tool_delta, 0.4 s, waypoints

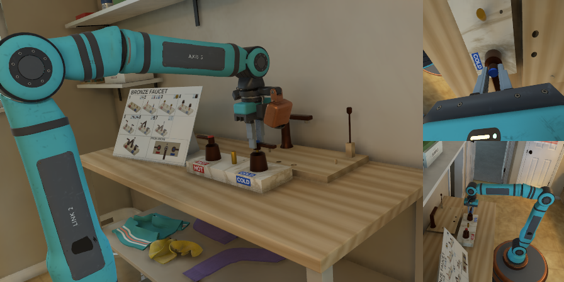R 99 263 1013, 0 100 1, 76 -1 64, 21. Base. Camera 382, -3 23 97, 99 11 0

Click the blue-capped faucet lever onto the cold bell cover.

R500499517500499500489 B500500500
